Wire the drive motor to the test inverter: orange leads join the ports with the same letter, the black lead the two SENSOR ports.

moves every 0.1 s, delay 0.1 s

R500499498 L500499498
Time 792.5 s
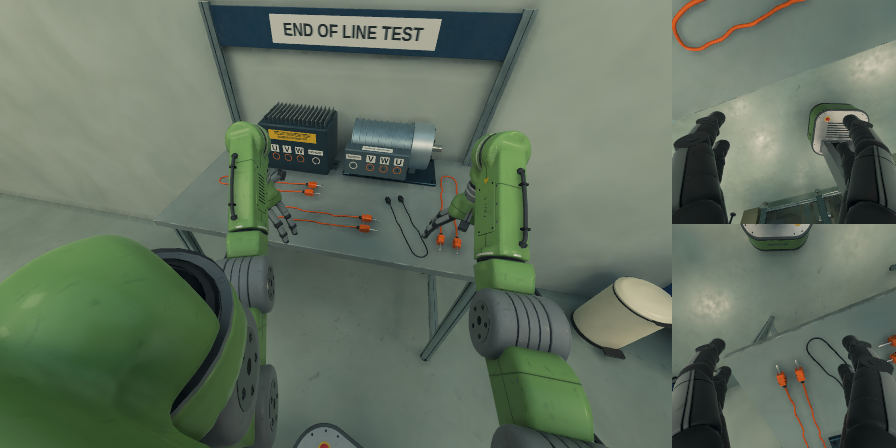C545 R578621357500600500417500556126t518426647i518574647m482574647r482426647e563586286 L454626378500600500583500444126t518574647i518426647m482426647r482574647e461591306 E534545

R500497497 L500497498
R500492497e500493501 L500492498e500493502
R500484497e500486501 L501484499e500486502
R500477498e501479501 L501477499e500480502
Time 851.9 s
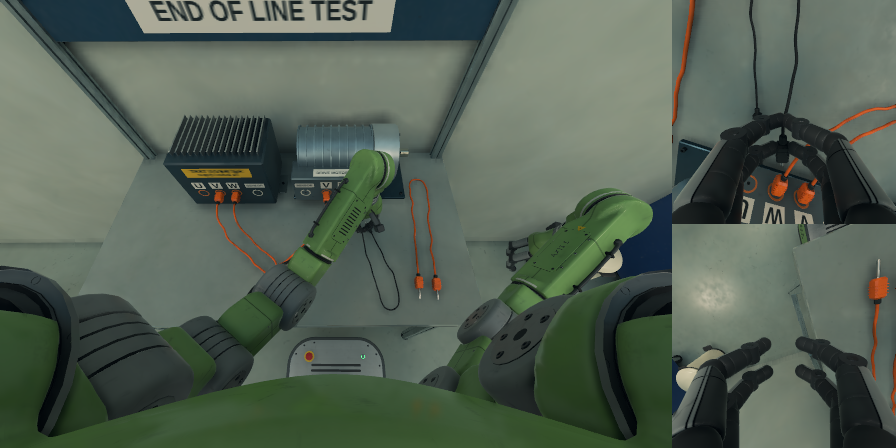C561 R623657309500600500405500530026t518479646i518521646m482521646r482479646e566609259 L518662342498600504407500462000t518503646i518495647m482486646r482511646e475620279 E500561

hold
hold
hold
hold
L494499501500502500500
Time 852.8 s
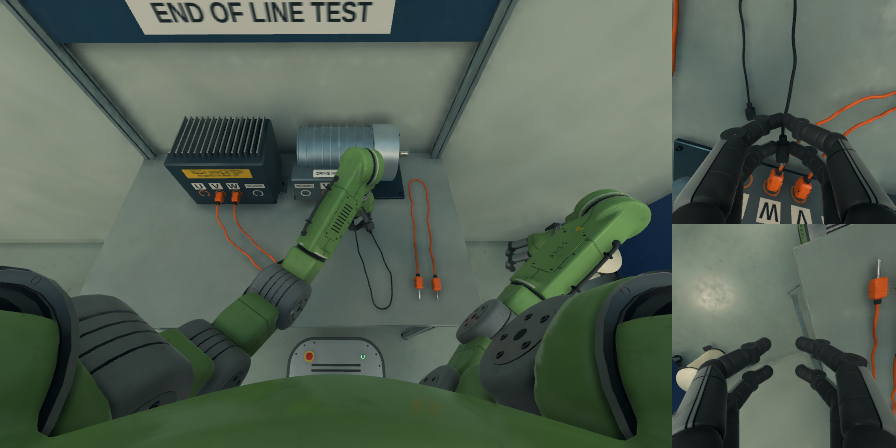C561 R623658309500600500405500530026t518479646i518521646m482521646r482479646e566610259 L509662345499600503405500470000t518503646i518495647m482486646r482511646e471620280 E500561

L455500519499511500500
L454502519498511500500
L455504518499511500500
L459507517499511501500
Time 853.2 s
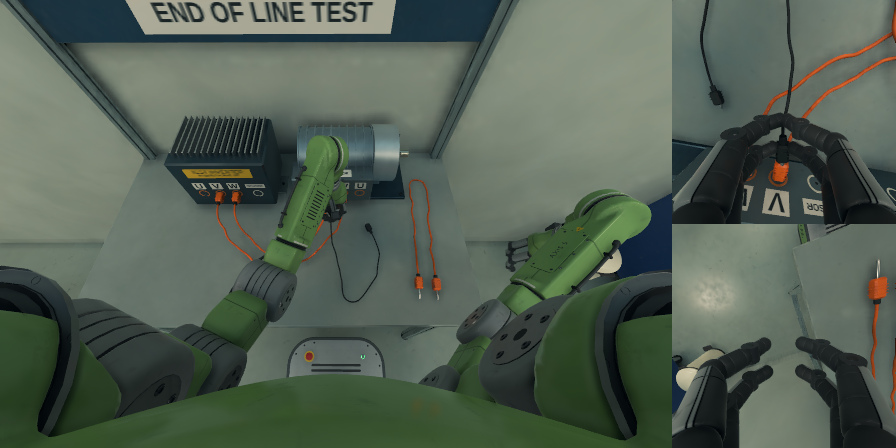C561 R623658309500600500405500530026t518479646i518521646m482521646r482479646e566610259 L491663354500600501401501485000t518503646i518495647m482486646r482511646e465619283 E500561

L464510514499509501500
L470511512499508500500
L473511511500506500500
L480509508500505500500
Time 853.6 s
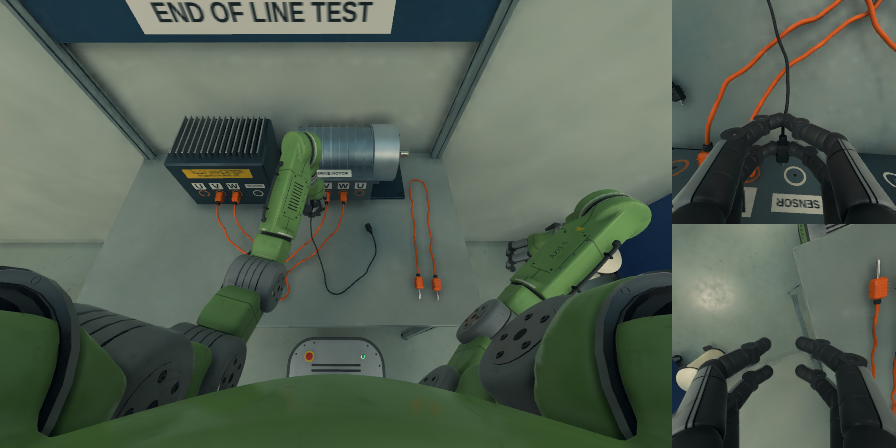C561 R623658309500600500405500530026t518479646i518521646m482521646r482479646e566610259 L478668359500600499400500497000t518503646i518495647m482486646r482511646e460619286 E500561

L487506505
L493502502
L497500499501501501500
hold
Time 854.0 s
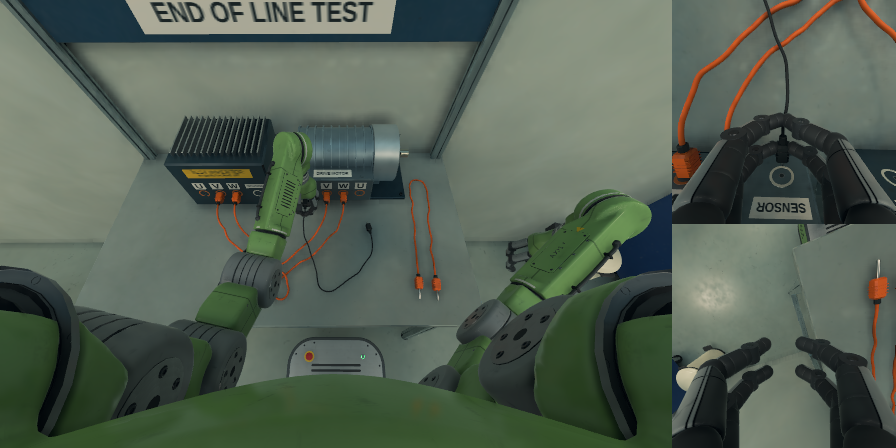C561 R623658309500600500405500530026t518479646i518521646m482521646r482479646e566610259 L475670361500600499400500500000t518503646i518495647m482486646r482511646e459619287 E500561

hold
hold
L499499503
L500499507499500499500
L500499509
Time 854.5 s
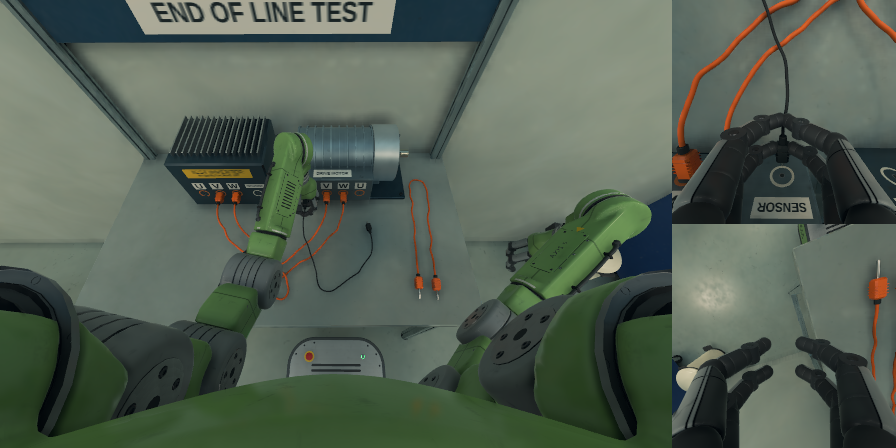C561 R623658309500600500405500530026t518479646i518521646m482521646r482479646e566610259 L475669362499600499400499501000t518503646i518495647m482486646r482511646e459619288 E500561

L500499509
L499499507
L499498506
L499499507
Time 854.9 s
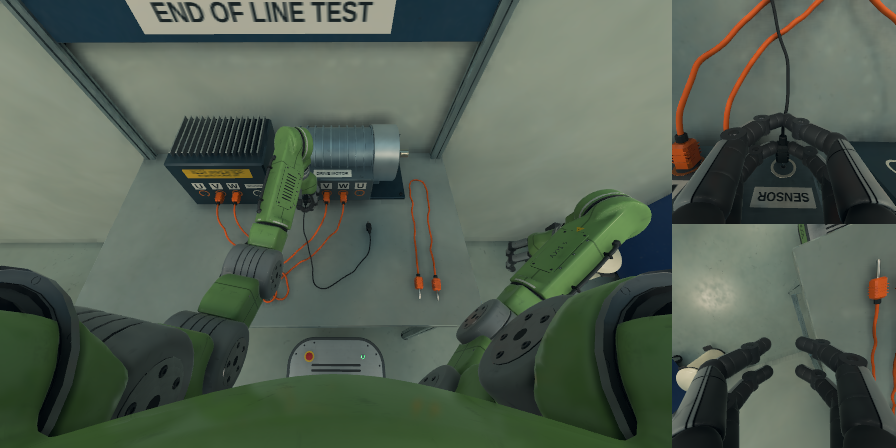C561 R623658309500600500405500530026t518479646i518521646m482521646r482479646e566610259 L475669365500600498400500500000t518503646i518495647m482487646r482512646e460617292 E500561

L499499509
L499499511
L500499511
L500499509
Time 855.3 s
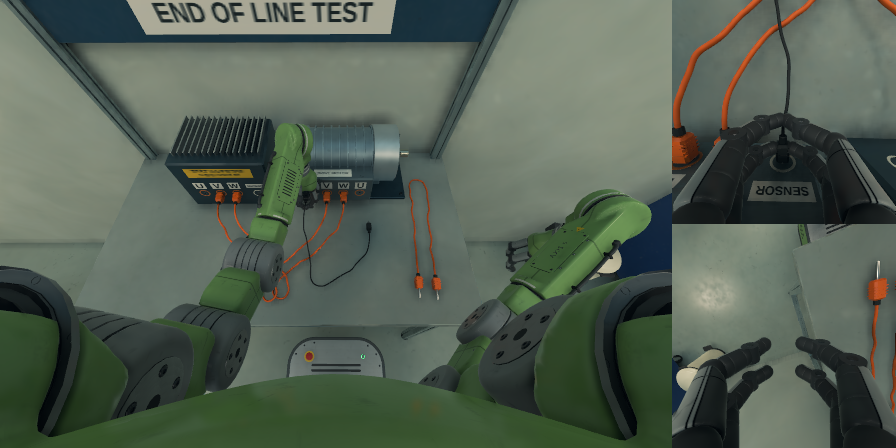C561 R623657309500600500405500531026t518479646i518521646m482521646r482479646e566610260 L475670369500600498400500500000t518503646i518495647m482487646r482512646e460616296 E500561

L499498506501500500500
L499498503
L499498499
L500498497
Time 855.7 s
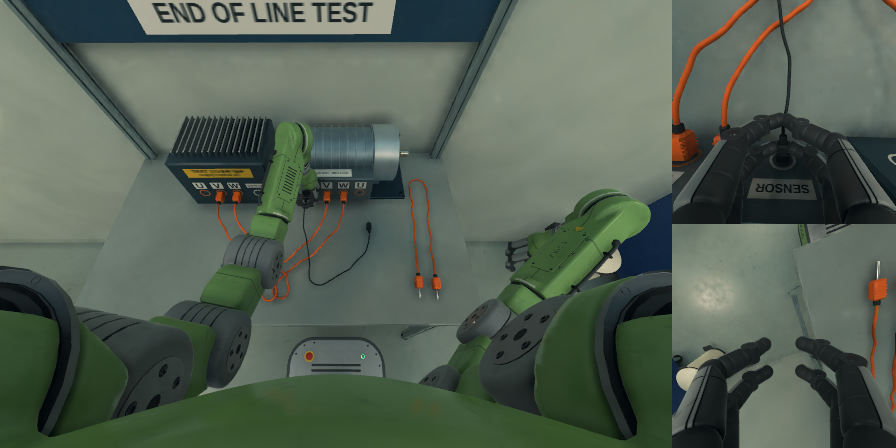C561 R623657309500600500405500530026t518479646i518521646m482521646r482479646e566610260 L475670369500600498400500500000t518503646i518495647m482487646r482512646e460616295 E500561

L500499496
L500498496
hold
hold
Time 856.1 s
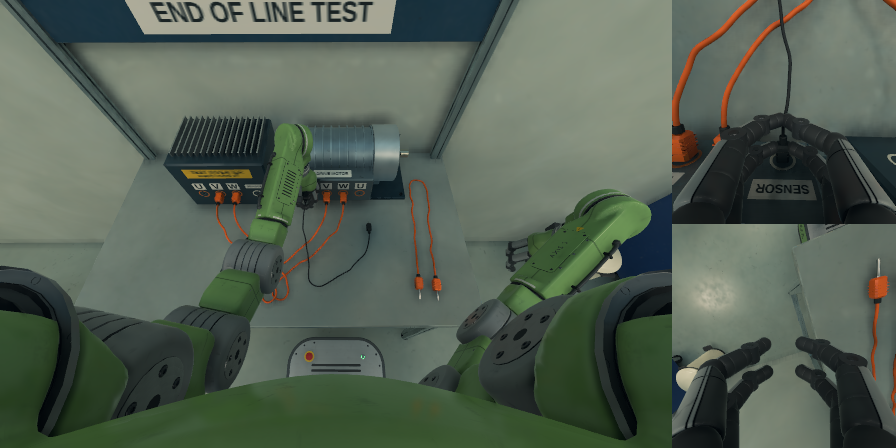C561 R623658309500600500405500530026t518479646i518521646m482521646r482479646e566610259 L475669367500600498400500500000t518503646i518495647m482487646r482512646e460617292 E500561

hold
L500499498t500472480i500540468m500541472r500460472
L500499499t500488491i500522485m500525487r500476487
Lt500508499i500496498m500503498r500499498
Lt501515500i500486500m500494500r500507500
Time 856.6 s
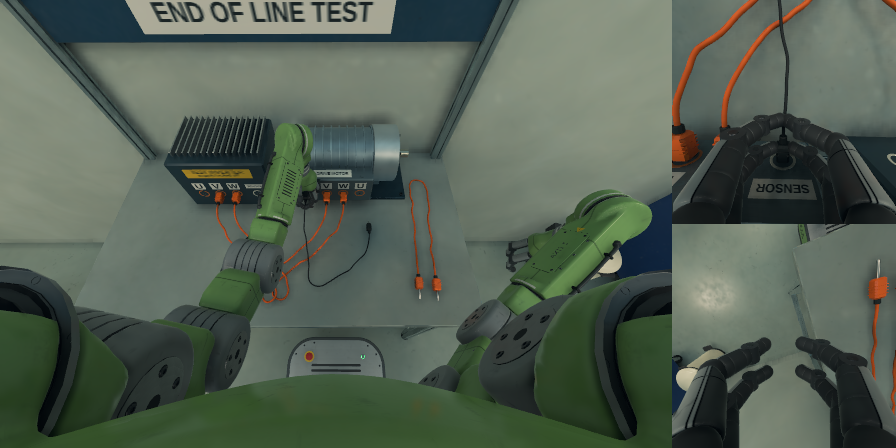C561 R623658308500600500405500530026t518479646i518521646m482521646r482479646e566610259 L475669367500600498400500500000t518505645i518495646m482486646r482512646e460616293 E500561

Lt501515501i500484501m500493500r500508500
L499498499t500509502i500489502m500494501r500507501
L499494500t500502501m500497501r500503501
L501489498m500500501
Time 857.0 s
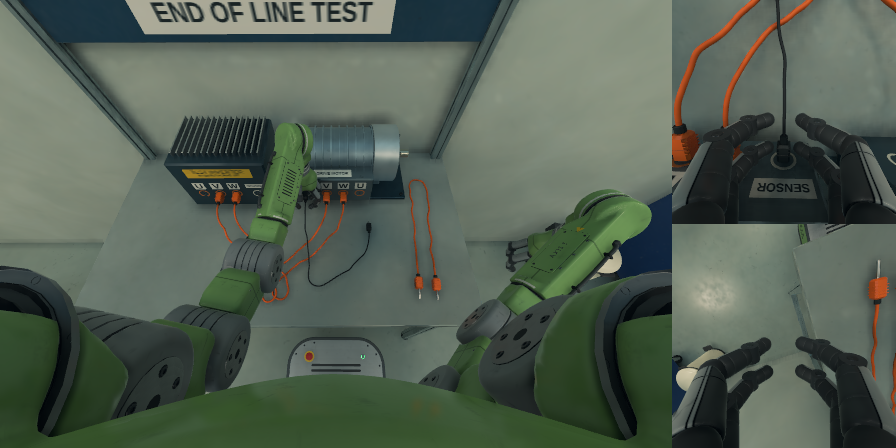C561 R623658309500600500405500530026t518479646i518521646m482521646r482479646e566610259 L475669368500600498400500500023t519520647i518481647m482480647r482521647e460616293 E500561

L509483492m500501500r500499500
L520482485
L533487478501500500500
L543495475502500500500
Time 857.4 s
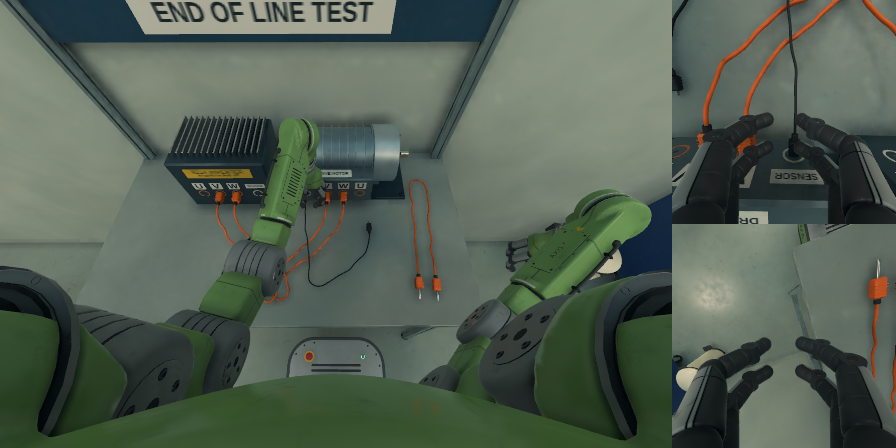C561 R623658309500600500405500530026t518479646i518521646m482521646r482479646e566610259 L483662362500600499400500500023t519520647i518480647m482480647r482520647e463616290 E500561

L548499476
L550500479501500500500
L551501482501500500500
L550503484502500500500
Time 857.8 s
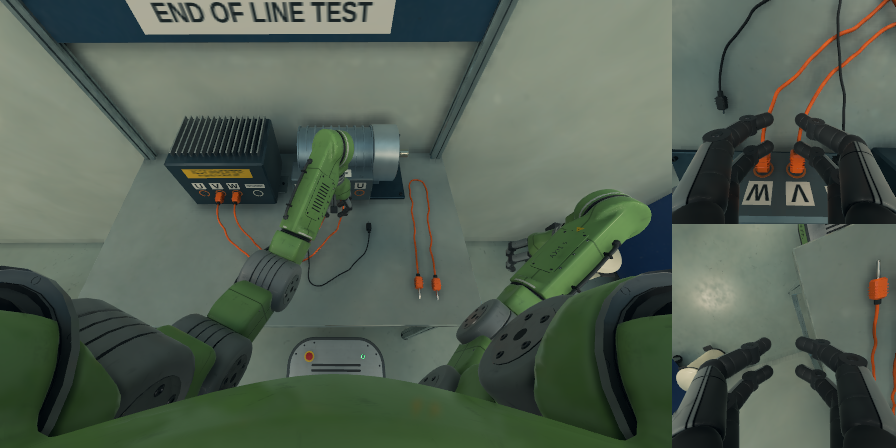C561 R623658309500600500405500530026t518479646i518521646m482521646r482479646e566610259 L504663354499600501400499500023t519519647i518480647m482480647r482520647e470617286 E500561

L547509486
L543514487501500499500
L536521488501500499500
L528523490
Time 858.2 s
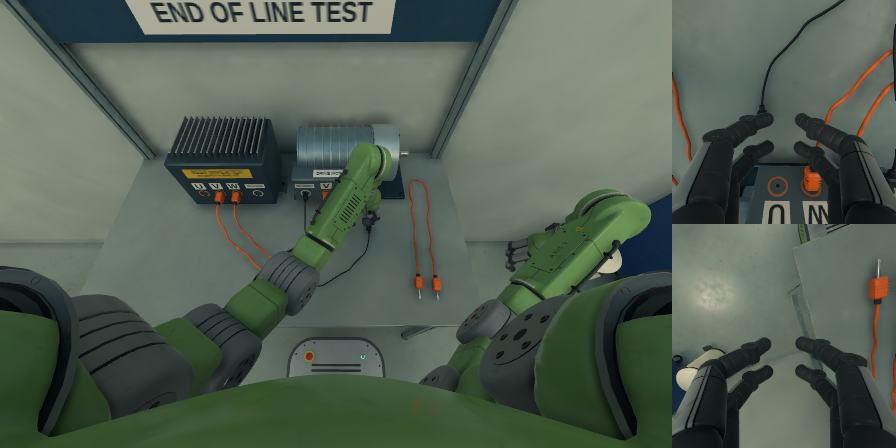C561 R623658309500600500405500530026t518479646i518521646m482521646r482479646e566610259 L522668349499600503400499500023t519519647i518480647m482480647r482520647e478618285 E500561

L519519493501500499500
L511512496
L504506498
L500502499501500499500
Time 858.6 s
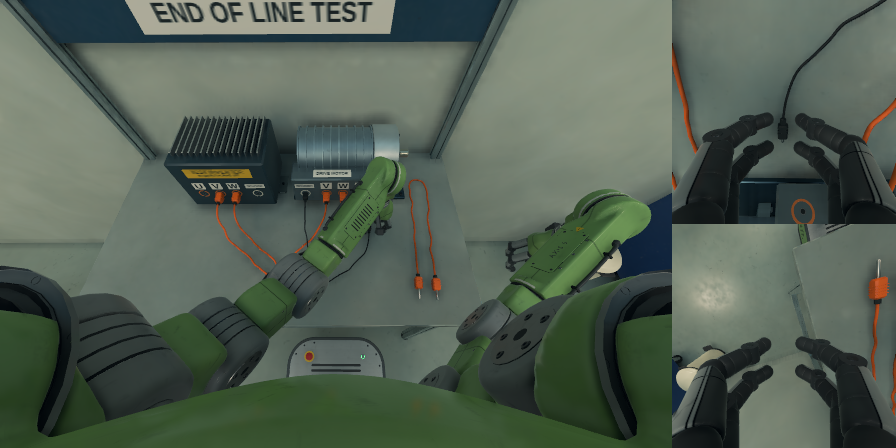C561 R623658309500600500405500530026t518479646i518521646m482521646r482479646e566610259 L528675347499600504400499500023t519519647i518480647m482480647r482520647e481619284 E500561

hold
hold
L499503499
L499508498
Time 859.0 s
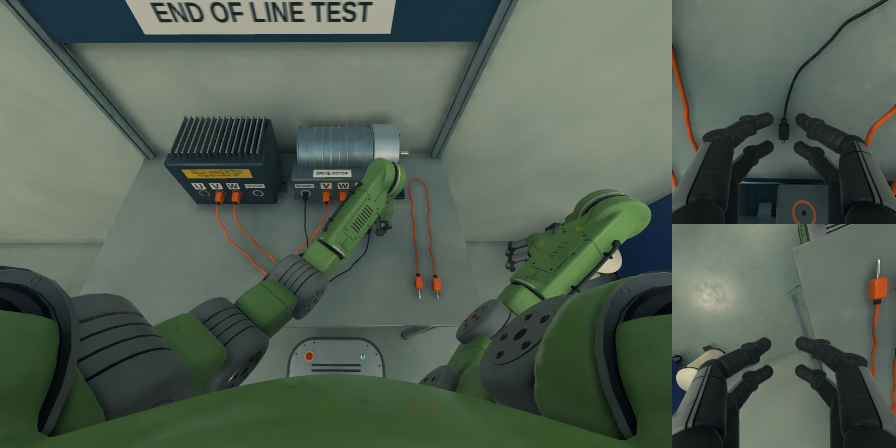C561 R623658309500600500405500530026t518479646i518521646m482521646r482479646e566610259 L528675347500600504400500500023t519519647i518480647m482480647r482520647e481620284 E500561

L499514498
L500518498
L500517499500500499500
L499514499
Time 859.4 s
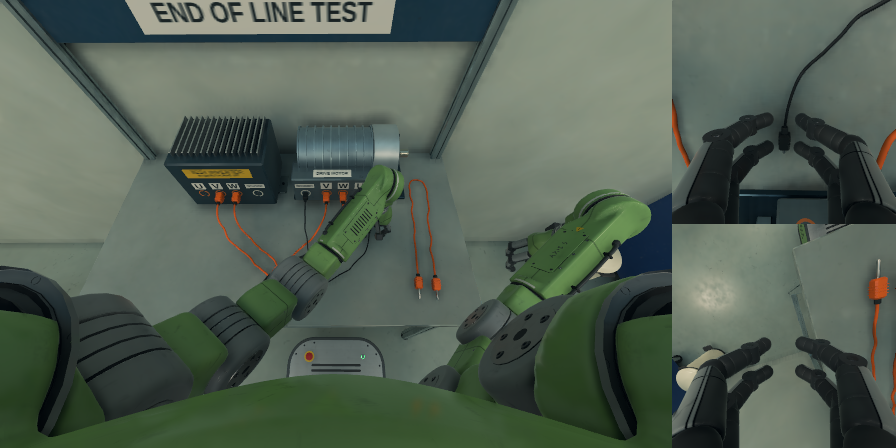C561 R623658309500600500405500530026t518479646i518521646m482521646r482479646e566610259 L528681347499600504400500500023t519519647i518480647m482480647r482520647e480621284 E500561

L498511499
L499508499t500497500i500503500m500503500r500497500
L499505499t500495500i500506500m500506500r500495500
Lt500495500r500495500
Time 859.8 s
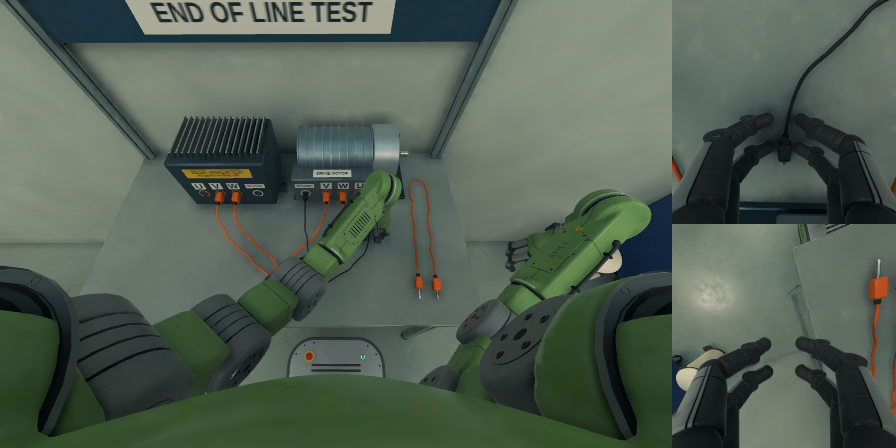C561 R623658309500600500405500530026t518479646i518521646m482521646r482479646e566610259 L529685347500600504400500500019t519517647i518482647m482483647r482518647e480622284 E500561

Lt500495500i500506500m500506500r500495500
Lt500495500i500506500m500506500r500495500
Lt500495500i500506500m500501500r500499500
Lt500494499i500507499m500500499r500500499
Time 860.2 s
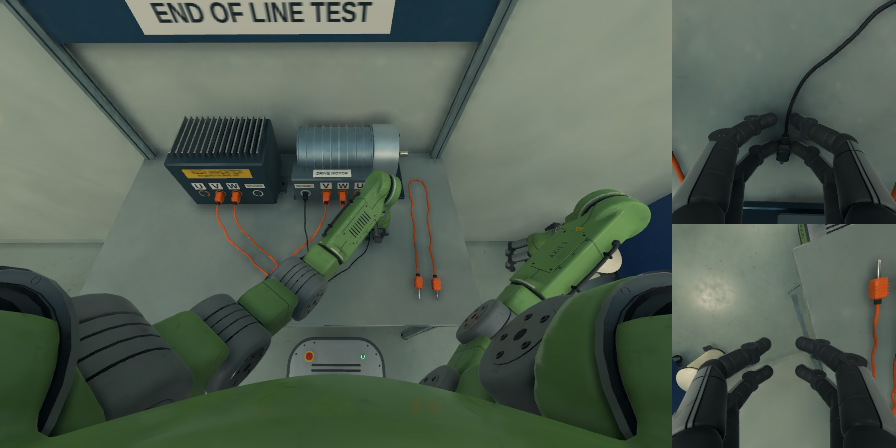C561 R623658309500600500405500530026t518479646i518521646m482521646r482479646e566610259 L529685347501600504400501500009t519511647i518486647m482486648r482515647e480622284 E500561

Lt500494500i500507499r500500499
Lt500495500i500507499
L498496499t500495500i500506500
L498489499t500494500i500506500
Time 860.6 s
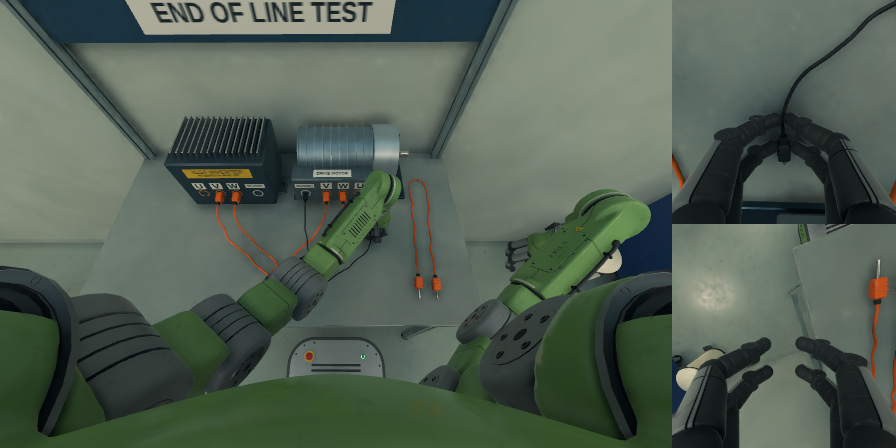C561 R623658309500600500405500530026t518479646i518521646m482521646r482479646e566610259 L528685347500600504400500500001t519506648i518490648m482485647r482516647e480622284 E500561

L499474499t500494499i500508499
L499463498t500496498i500505498
L499457499t500483491i500524488m500520492r500480492
L499458499t500471482i500539474m500536479r500464480
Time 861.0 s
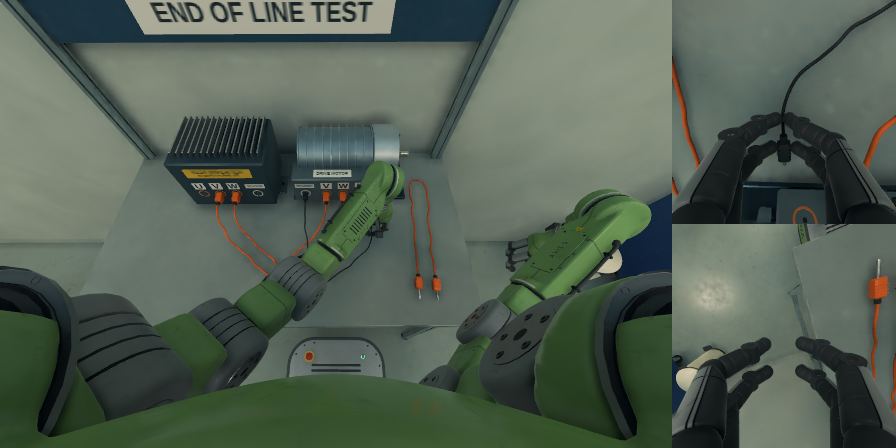C561 R623658309500600500405500530026t518479646i518521646m482521646r482479646e566610259 L528674347501600504400501500000t519506648i518490649m482486647r482515647e480621283 E500561

L500467499t500463473i500548460m500545467r500455468
L500478499t500464474
L499490499t500468476i500544463
Lr500457469
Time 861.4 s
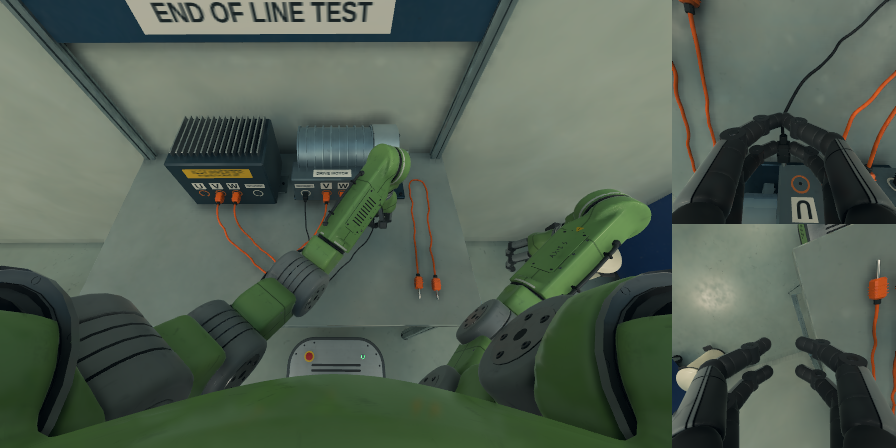C561 R623658309500600500405500530026t518479646i518521646m482521646r482479646e566610259 L528662347501600504400501500000t519502646i518494647m482487646r482512646e481617285 E500561

L499499499
hold
hold
hold
hold
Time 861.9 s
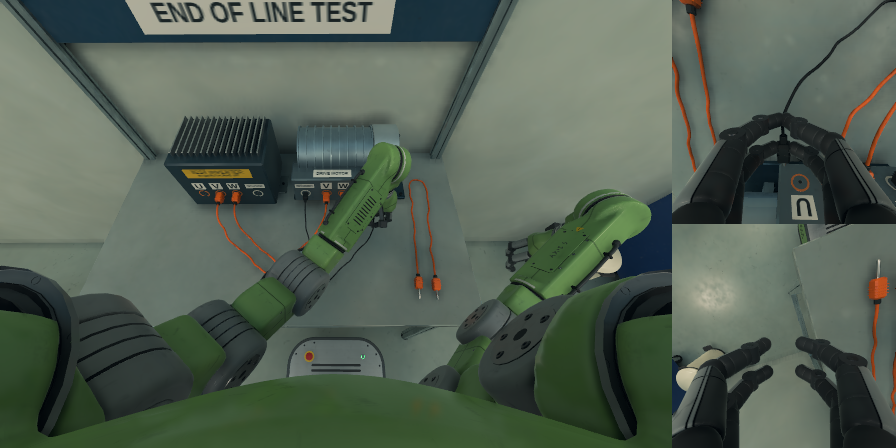C561 R623658309500600500405500530026t518479646i518521646m482521646r482479646e566610259 L528662347500600504400500500000t519502647i518493647m482488646r482513646e481616285 E500561

L492499500
L483499501
L468500503499500500500
L456500504499501500500
L446500505499501500500
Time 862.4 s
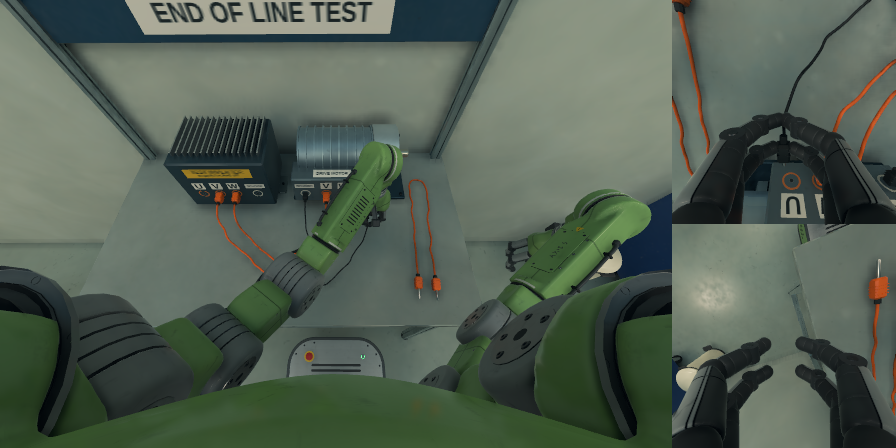C561 R623658309500600500405500530026t518479646i518521646m482521646r482479646e565610259 L522662348500600504400500500000t519502647i518493647m482488646r482513646e478618284 E500561

L442500505
L440500506499501501500
L441499506499501501500
L441499506
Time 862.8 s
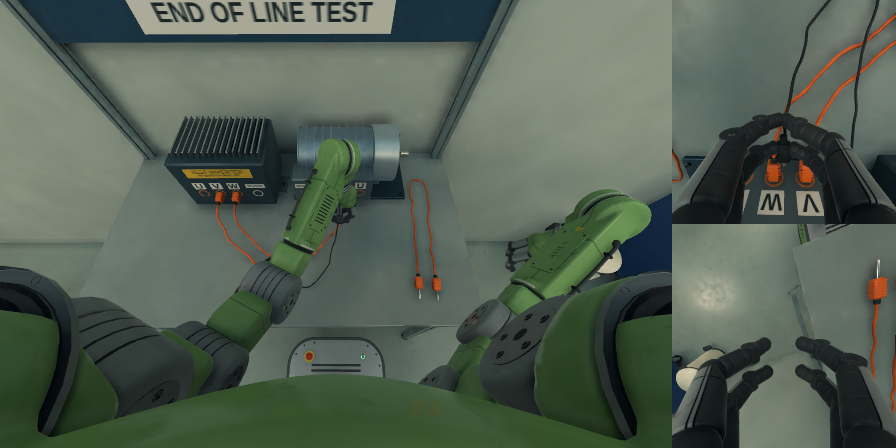C561 R623657309500600500405500530026t518479646i518521646m482521646r482479646e566610259 L497662351501600503400501502000t519502647i518493647m482488646r482513646e465621281 E500561

L440500507498500501500
L440500507498501501500
L440500507
L440501507
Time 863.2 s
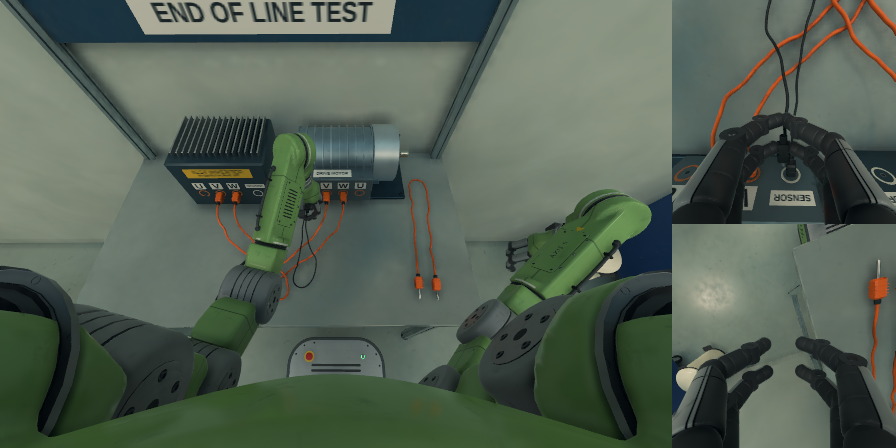C561 R623658309500600500405500530026t518479646i518521646m482521646r482479646e566610259 L475662353501600500400501502000t519502647i518493647m482488646r482513646e458620280 E500561

L441503507499500501500
L445506508499501501500
L450509509499501501500
L458512509
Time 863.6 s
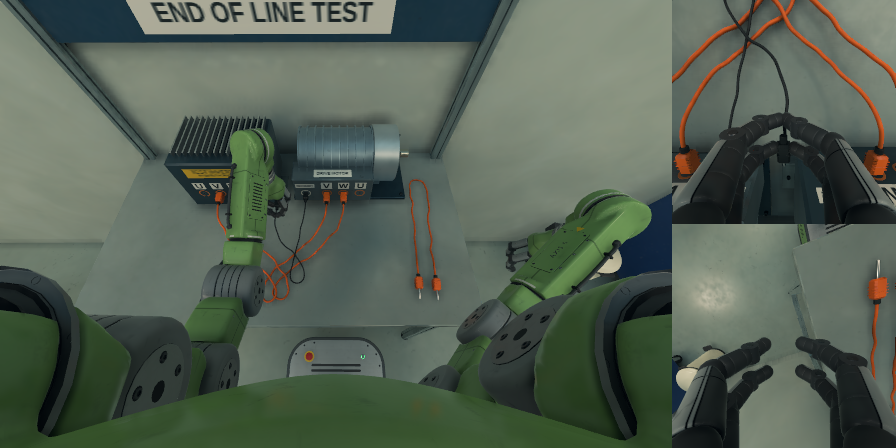C561 R623657309500600500405500530026t518479646i518521646m482521646r482479646e566610259 L449664357501600499400501504000t519502647i518493647m482488646r482513646e449619284 E500561

L466514509
L476512506
L484507504500500500500
L492503501
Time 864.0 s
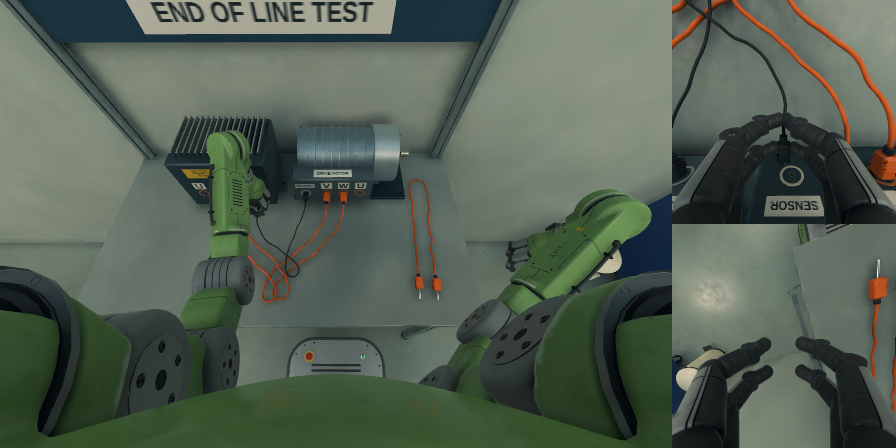C561 R623658309500600500405500530026t518479646i518521646m482521646r482479646e566610259 L437670361500600498400500504000t519502647i518493647m482488646r482513646e445620286 E500561

hold
hold
hold
hold
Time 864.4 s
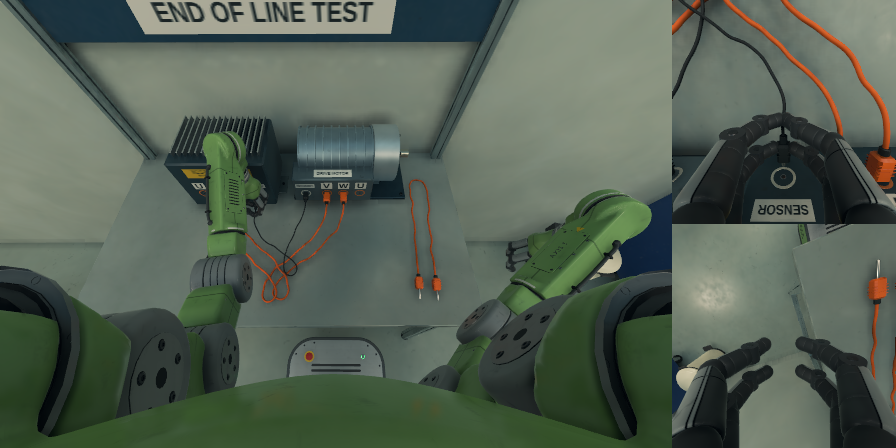C561 R623657309500600500405500530026t518479646i518521646m482521646r482479646e566610259 L435670361501600498400501504000t519502647i518493647m482488646r482513646e445620287 E500561

L500499503
L500499507
L500499509
L500499508
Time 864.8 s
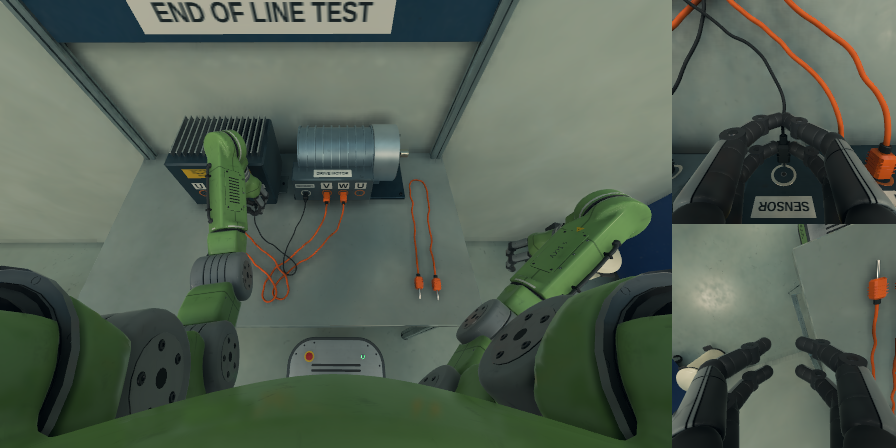C561 R623657309500600500405500530026t518479646i518521646m482521646r482479646e566610259 L435670363500600498400501504000t519502647i518493647m482488646r482513646e445619289 E500561

L500499507
L500498507
L500498507
L500498509
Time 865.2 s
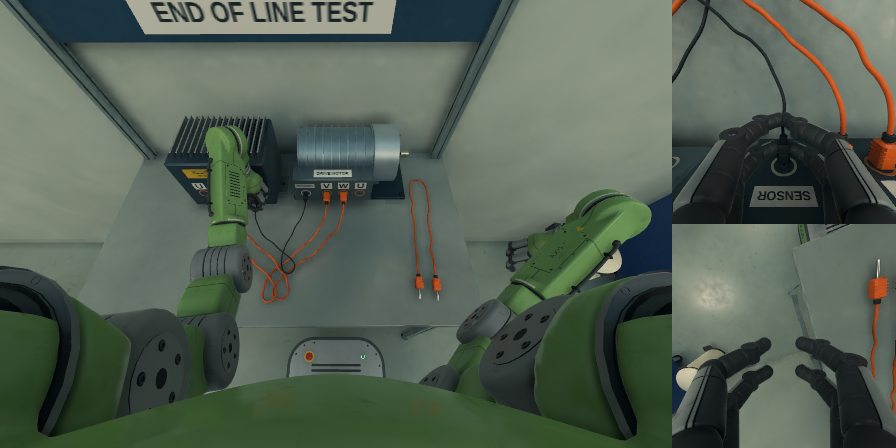C561 R623657309500600500405500530026t518479646i518521646m482521646r482479646e566610259 L436670366500600498400501504000t519502647i518493647m482488646r482513646e445617292 E500561

L500498511
L500498512501501501500
L500499509
Lm500544468
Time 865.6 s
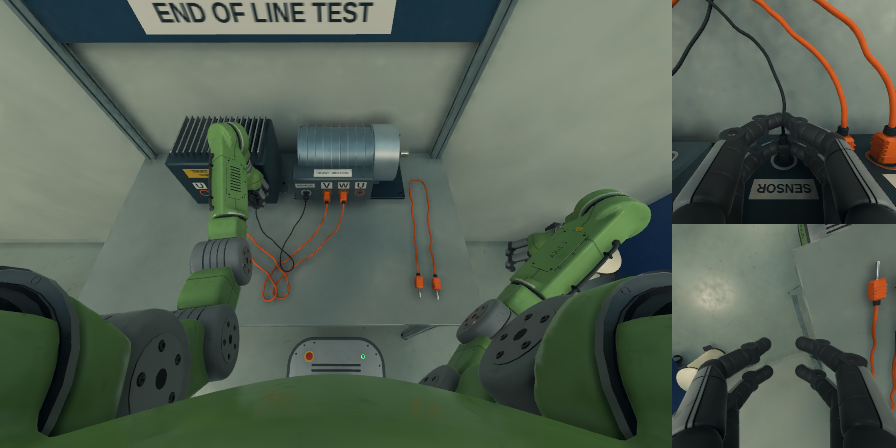C561 R623657309500600500405500530026t518479646i518521646m482521646r482479646e566610261 L436670370500600497400500504000t519502647i518493647m482488646r482513646e445616296 E500561

L499498503
L499498500
L500499498
L500499497
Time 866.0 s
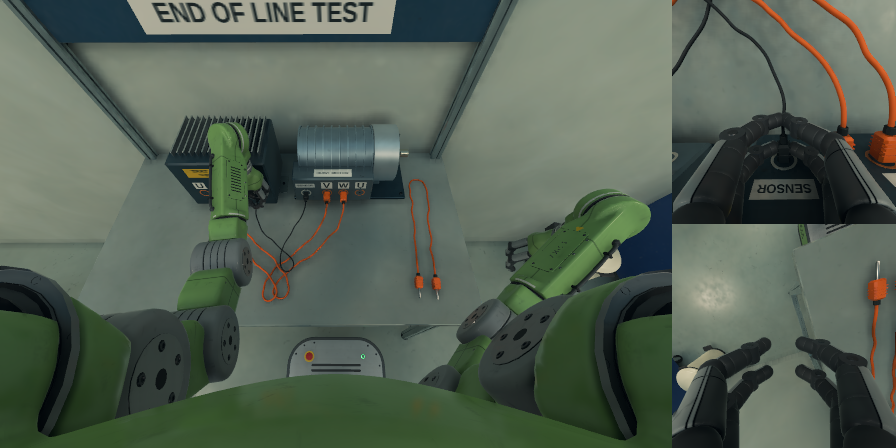C561 R623657309500600500405500530026t518479646i518521646m482521646r482479646e566610260 L436670368500600498400500504000t519502647i518493647m482488646r482513646e445617294 E500561

L500498497
hold
hold
R499499499500496500500 L500499499t499471479i500541468m500540472r500460473
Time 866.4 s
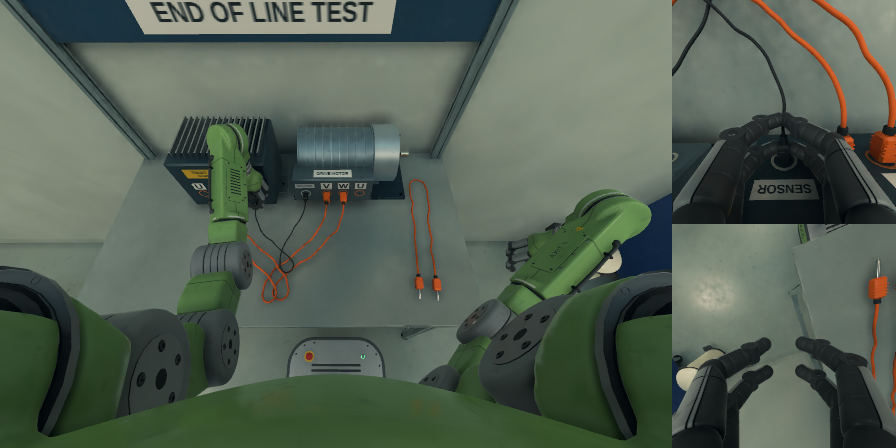C561 R623657309500600500405500530026t518479646i518521646m482521646r482479646e566610259 L436670367500600498400500504000t519502647i518493647m482488646r482513646e445617292 E500561

R497500500500491500500 L500499500t500488490i500523485m500524487r500476487
R495500502500482500500 Lt500509498i500497497m500502498r500498498
R493501504500475500500 Lt500516500i500487500m500493501r500507501
R491501506501469500500 Lt500515502i500484502m500492501r500507501
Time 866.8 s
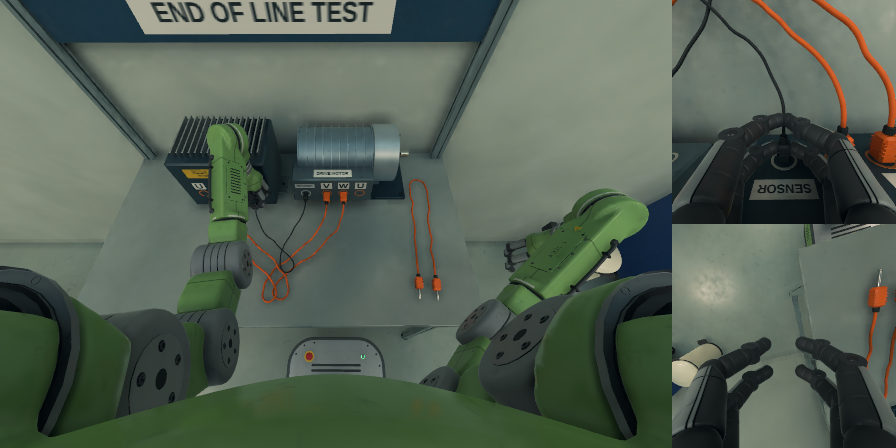C561 R622658310500600500401500513026t518479646i518521646m482521646r482479646e565609259 L435670368500600498400500504000t519508645i518493645m482486646r482514646e445617293 E500561

R490500507501466500500 L500498499t500506502i500492502m500497501r500503501
R490500507500465500500e497500501 L500494499t500505500i500494500m500495500r500504500
R491501506500465500500e498502501 L499489498i500497500m500497500
R491500506501465500500 L493483491500499499500
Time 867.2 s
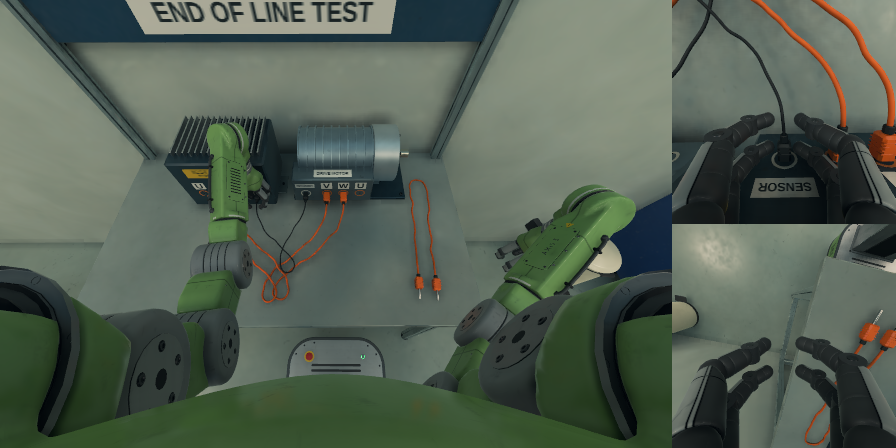C561 R619658312500600500404500471026t518479646i518521646m482521646r482479646e564608259 L436669368500600498400500504022t519519647i518481647m482481647r482519647e445617293 E500561

R490501506501465500500e498501501 L484481481500497499500
R490501506501465500500 L475487470500496500500
R490500506500465500500 L467494463500495500500
R490500505500465501500e499500503 L463499460500494500500
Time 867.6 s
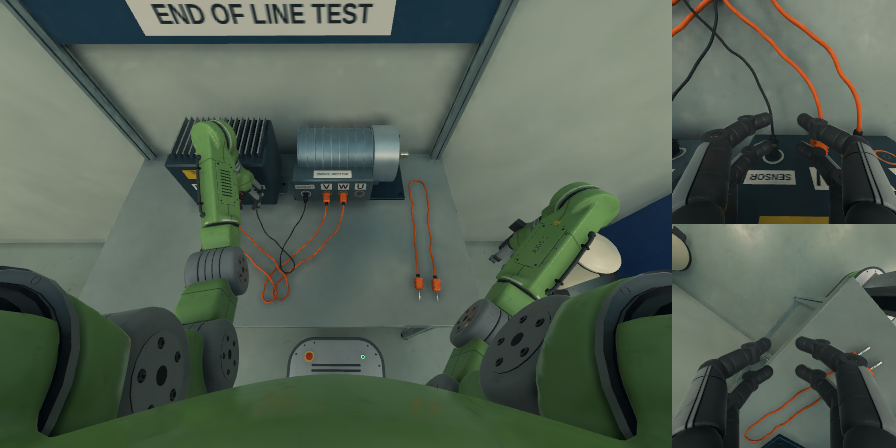C561 R614660316500600501435500424026t518479646i518521646m482521646r482479646e563609259 L428663360500600499400500500027t519522646i518479647m482478647r482522646e442618284 E500561

R490500506500465501500e499502503 L462499461499493500500e495505484
R491501507501465500500 L462500462499493500500
R491501508501465500500 L461500463500493500500
R491501507500465500500e499502503 L461500462500494500500
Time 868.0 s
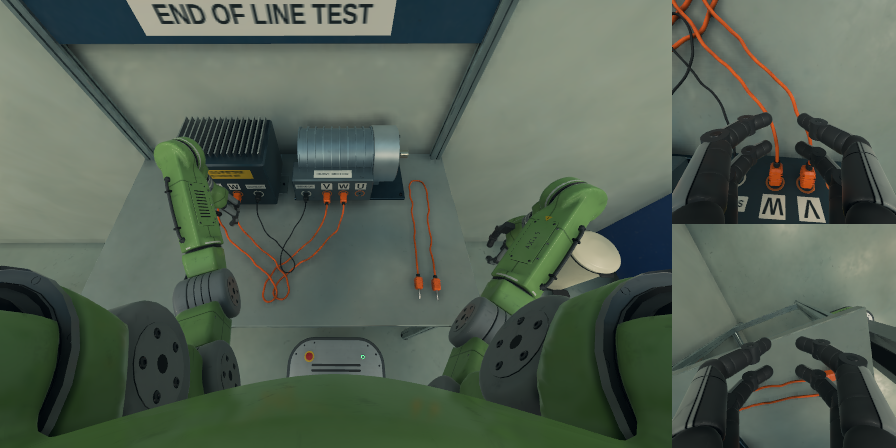C561 R611660319499600500473500404026t518479646i518521646m482521646r482479646e563610260 L415663347501600499400501492027t519522646i518479647m482478647r482522646e440620277 E500561

R491501506500465500500 L462499462499494501500
R491500506500465501500 L462500462499493501500
R490500506500465501500e499499503 L461500463500493501500
R490501506500465500500e499501503 L462499463500494500500
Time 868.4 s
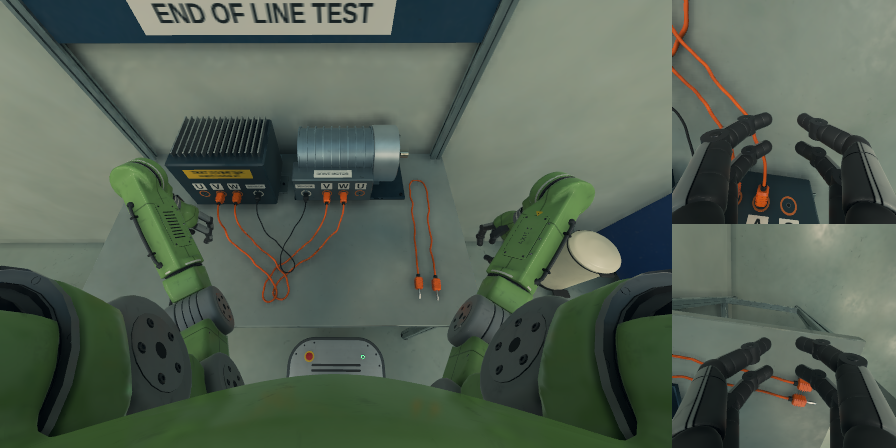C561 R607660322498600499529500404026t518479646i518521646m482521646r482479646e562609262 L397662330501600500402501482027t519522646i518479647m482478647r482522646e436621266 E500561

R490501506500465500500 L464499464499494500500
R491500507500465500500 L467499468499494501500
R491501507500465501500e499501504 L471500472500495501500
R491501506500465501500e500504503 L479499479500497501500e495497495
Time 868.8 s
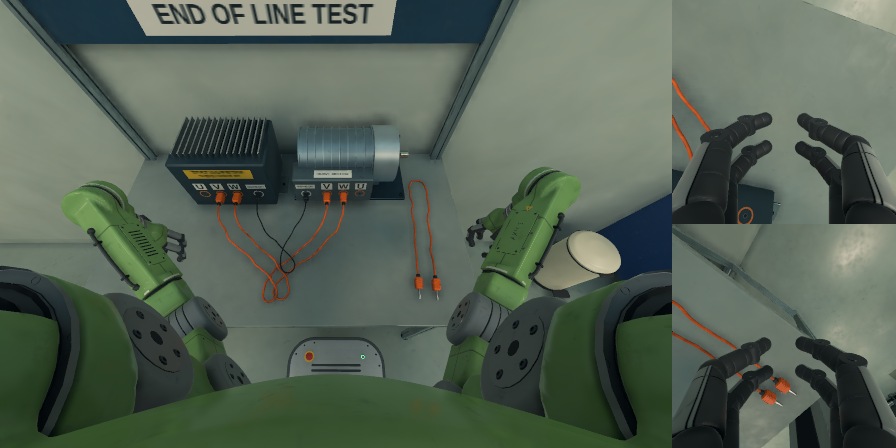C561 R603661325499600498567499426026t518479646i518521646m482521646r482479646e562608262 L384662318501600500403501474027t519522646i518479647m482478647r482522646e434621263 E500561

R491501506500466500500 L488500487499498500500
R492500506500467500500 L495499494
R492502505500470500500
R494500504500477500500 L500499499
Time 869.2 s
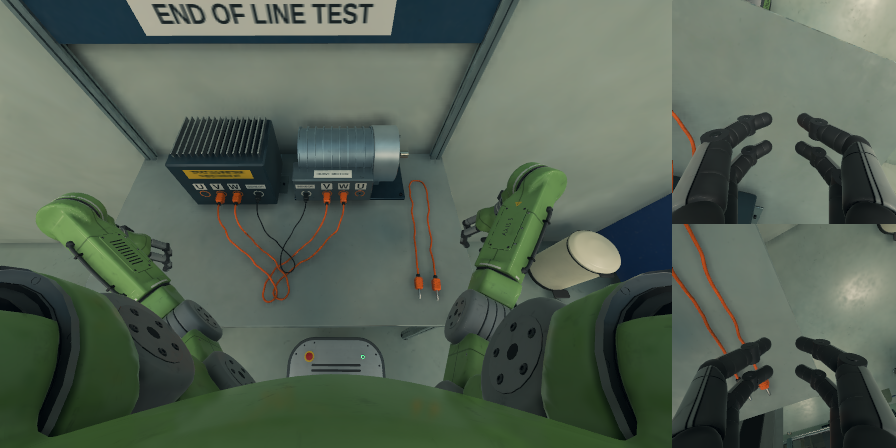C561 R599662328500600497596500472026t518479646i518521646m482521646r482479646e561608264 L378662312501600500404501471027t519522646i518479647m482478647r482522646e433620262 E500561

R497500502500486500500
R499499501500493500500e501503502
hold
hold
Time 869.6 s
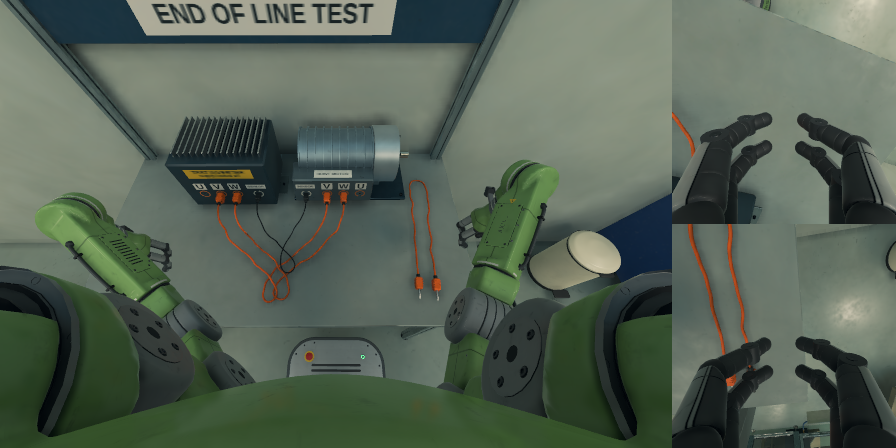C561 R598661329500600497600499491026t518479646i518521646m482521646r482479646e561608264 L378662312501600500404501471027t519522646i518479647m482478647r482522646e433620262 E500561

hold
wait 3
L501499499
hold
hold
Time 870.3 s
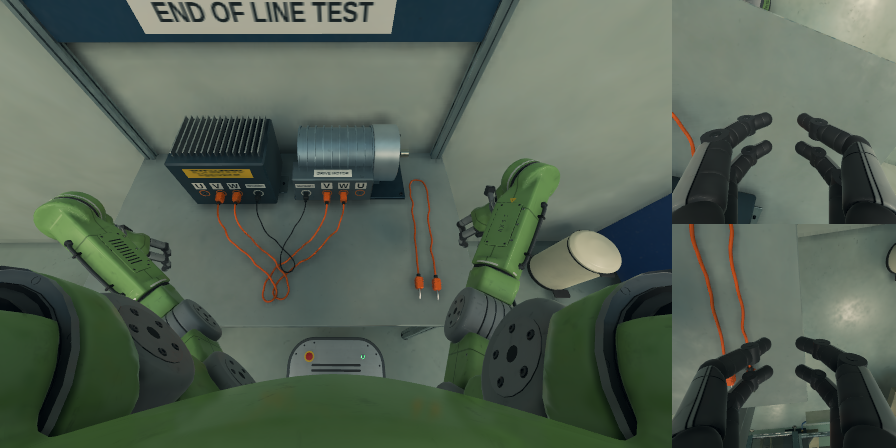C561 R598661329500600497600499490026t518479646i518521646m482521646r482479646e561608264 L378661312501600500404500471027t519522646i518479647m482478647r482522646e433619262 E500561

hold
B498504500
B494514500
B487529500
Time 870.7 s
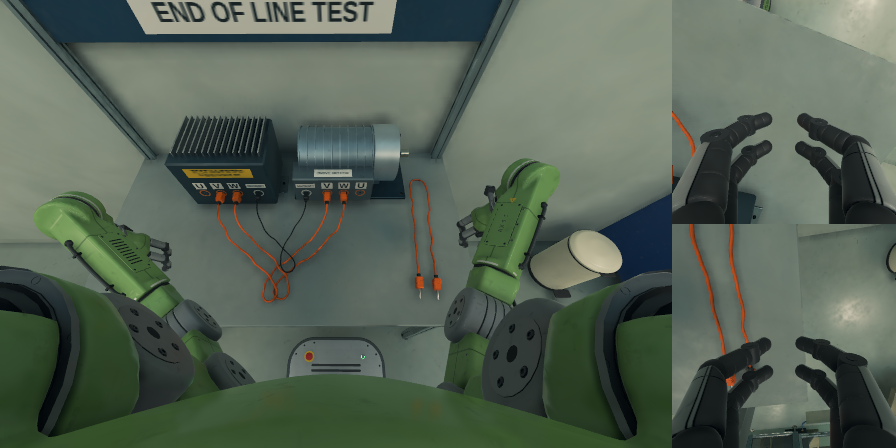C561 R597662329500600497600500490026t518479646i518521646m482521646r482479646e559608263 L377661311500600500404500471027t519522646i518479647m482478647r482522646e431619261 E500561

B482541500
B478549501
B478549501
B481544500
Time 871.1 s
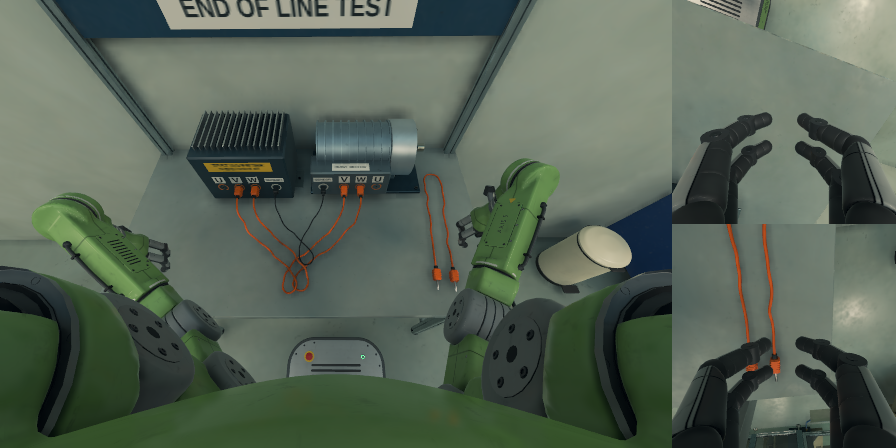C561 R598660329501600497600499490026t518479646i518521646m482521646r482479646e561608264 L378662311501600500404501471027t519522646i518479647m482478647r482522646e433619262 E500561

B486532500
L507497503500500501500 B493517500
hold
hold
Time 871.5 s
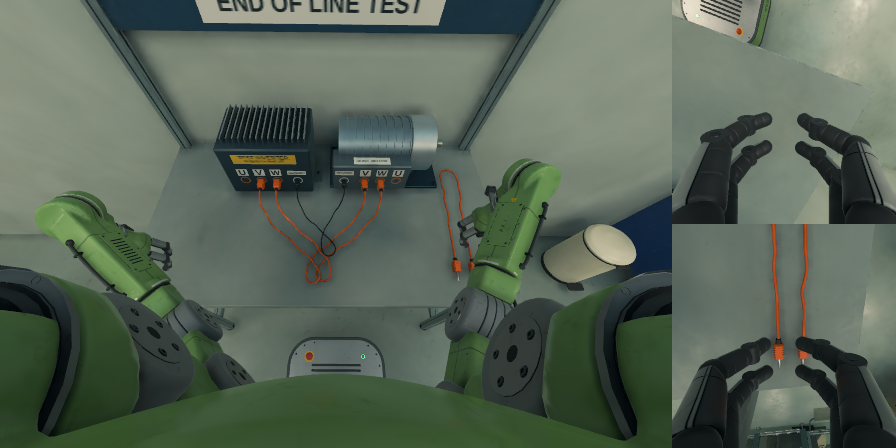C561 R600660330501600497600499490026t518479646i518521646m482521646r482479646e564608266 L380662312501600500404501471027t519522646i518479647m482478647r482522646e436619263 E500561

R503502501500500501500
hold
hold
hold
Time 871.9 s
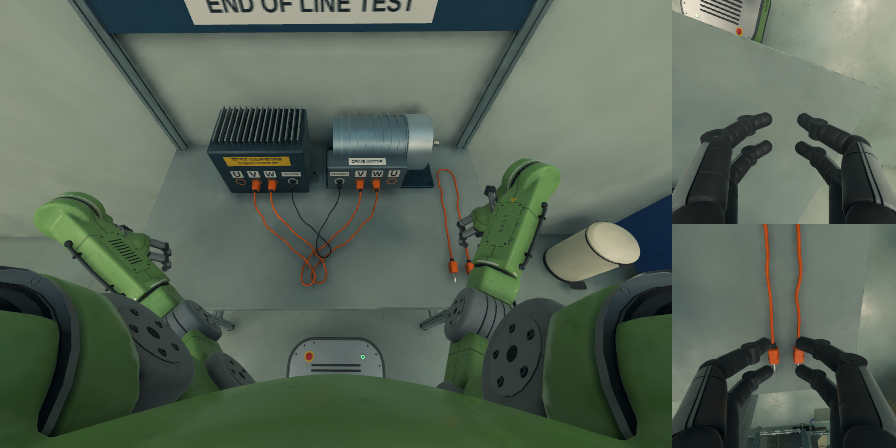C561 R597661329500600497600500490026t518479646i518521646m482521646r482479646e560608264 L378661311500600500404500471027t519522646i518479647m482478647r482522646e432619261 E500561

hold
hold
hold
R501504498
